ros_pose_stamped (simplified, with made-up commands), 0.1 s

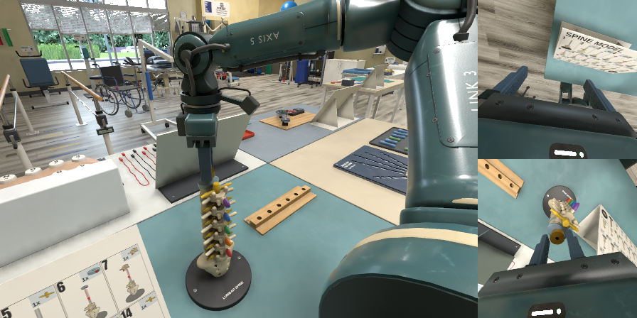R 433 -264 318, 0 0 -100, -79 61 0, 33. L 361 299 380, 0 0 -100, 0 -100 0, 110. Base. Head -41 28. Camera 99 -60 543, 67 -58 -46, -65 -76 0
right_pose: {position: {x: 0.4330, y: -0.2640, z: 0.3176}, orientation: {x: -0.439, y: 0.898, z: -0.002, w: 0.001}}
right_gripper: {position: 0.0333}
left_pose: {position: {x: 0.3611, y: 0.2985, z: 0.3800}, orientation: {x: -1.000, y: 0.000, z: 0.000, w: 0.000}}
left_gripper: {position: 0.1100}
base: {forward: 0.0000, left: 0.0000, turn_left: 0.000}
head: {pan: -0.710, tilt: 0.482}

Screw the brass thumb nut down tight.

right_pose: {position: {x: 0.4324, y: -0.2646, z: 0.3176}, orientation: {x: -0.555, y: 0.832, z: -0.002, w: 0.001}}
base: {forward: -0.0001, left: 0.0000, turn_left: 0.000}
head: {pan: -0.711, tilt: 0.483}
